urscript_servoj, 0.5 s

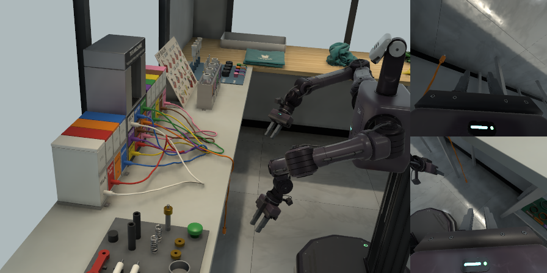R joints 59 99 -75 123 -36 14 67, 441 -301 738, 44 51 -74, 76 -64 0, 24. L joints 79 22 -120 97 -64 -41 15, 464 136 531, 41 22 -89, -46 89 0, 40. Torso joints 509. Base. Camera 499 1598 1620, 12 -89 -44, -99 -16 5
servoj([1.0381, 1.7321, -1.3041, 2.1383, -0.6330, 0.2472, 1.1700]) # right
rq_move(199) # right
servoj([1.3800, 0.3858, -2.0997, 1.6953, -1.1124, -0.7177, 0.2542]) # left
rq_move(162) # left
set_torso([0.509])
set_base([0.000, 0.000, 0.0000])

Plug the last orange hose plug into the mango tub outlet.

servoj([1.0393, 1.7322, -1.3023, 2.1394, -0.6351, 0.2475, 1.1715]) # right
servoj([1.3425, 0.2921, -2.3069, 1.6732, -0.7139, -0.9858, -0.1031]) # left
set_base([0.000, 0.000, -0.0001])
